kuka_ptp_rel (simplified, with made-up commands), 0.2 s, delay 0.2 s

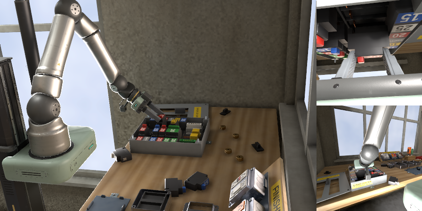R joints -85 30 -23 133 -96 34 157, 371 329 95, 77 -1 -64, 1 100 0, 49. Torso joints 550. Camera 779 -1079 703, -26 90 -36, 97 25 -7

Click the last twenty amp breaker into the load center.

PTP_REL {A1 0.37, A2 2.28, A3 -0.23, A4 -0.57, A5 -2.45, A6 -0.63, A7 3.12}
GRIP(39.2)
